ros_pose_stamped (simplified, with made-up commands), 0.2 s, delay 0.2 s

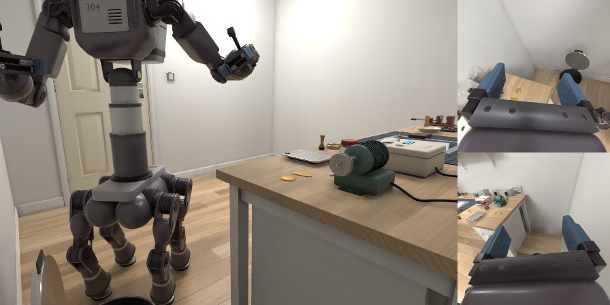R 575 12 1075, 44 90 -6, 90 -43 7, 94. L 284 534 1090, 95 -21 -24, -31 -81 -50, 94. Camera 1245 645 1005, -97 -13 -22, -13 99 -1
right_pose: {position: {x: 0.5753, y: 0.0125, z: 1.0751}, orientation: {x: -0.604, y: -0.409, z: -0.593, w: 0.340}}
right_gripper: {position: 0.0940}
left_pose: {position: {x: 0.2844, y: 0.5340, z: 1.0897}, orientation: {x: -0.731, y: 0.291, z: -0.610, w: 0.097}}
left_gripper: {position: 0.0940}

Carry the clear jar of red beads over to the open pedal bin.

right_pose: {position: {x: 0.5569, y: 0.0432, z: 1.0859}, orientation: {x: -0.599, y: -0.412, z: -0.588, w: 0.355}}
left_pose: {position: {x: 0.3178, y: 0.6183, z: 1.0957}, orientation: {x: -0.666, y: 0.539, z: -0.461, w: 0.231}}
